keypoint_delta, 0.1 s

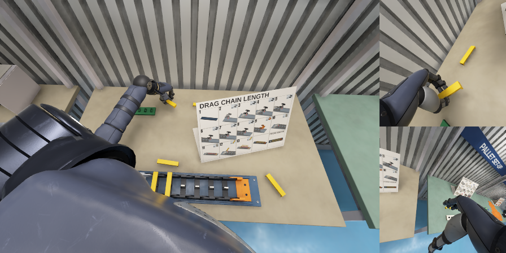R 582 329 19, 0 100 0, 55 0 84, 96, tips 15 -12 123, 21 106 124, 4 106 125, -13 107 122, -28 104 102. L -116 669 555, 0 100 1, -58 0 -82, 15, tips 15 -32 124, 24 -62 125, 6 -62 125, -10 -41 57, -22 -41 52. Base. Camera 752, 0 86 51, 100 0 0

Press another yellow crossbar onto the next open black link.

R500500501500500499501500499t500500500 L513500438507500511494501483t502485495i499508498m500508497r500499499l500500499 B500500500
